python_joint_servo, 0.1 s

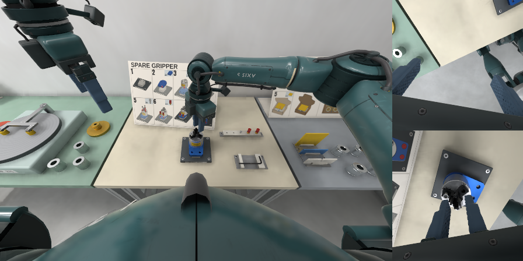R joints 95 16 -95 92 -84 85 -47, 447 -8 995, -1 2 -100, -85 -53 0, 24. L joints 123 56 -93 113 -64 106 19, 370 240 1174, 0 2 -100, -65 -76 -1, 110. Torso joints 419. Base. Head 0 48. Camera 108 1 1346, 67 0 -74, 0 -100 0
right.servo_j([1.658, 0.285, -1.653, 1.598, -1.472, 1.492, -0.825])
right.gripper.move(0.024)
left.servo_j([2.145, 0.977, -1.624, 1.964, -1.109, 1.847, 0.331])
left.gripper.move(0.110)
torso.move(0.419)
base.move(0.000, 0.000, 0.000)
head.move(0.002, 0.838)

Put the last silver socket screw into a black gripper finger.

right.servo_j([1.648, 0.400, -1.665, 1.624, -1.496, 1.492, -0.983])
head.move(0.003, 0.838)
